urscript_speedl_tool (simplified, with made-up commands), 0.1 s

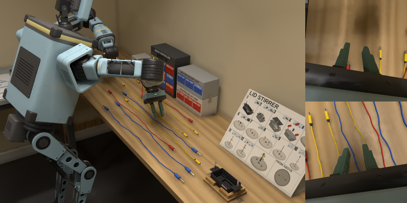R 37 905 1568, 25 80 -55, -91 0 -42, 28. L -279 850 2005, -22 81 55, 93 0 37, 28. Base. Camera 970, 0 47 88, 100 0 0

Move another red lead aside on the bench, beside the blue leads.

right: speedl(in_tool([0.178, 0.039, 0.140, 0.09, 0.00, -0.07]), a=5)
right: rq_move(189)
left: speedl(in_tool([-0.098, 0.001, 0.006, 0.12, 0.04, -0.16]), a=5)
left: rq_move(189)
set_base([0.000, 0.000, 0.00])
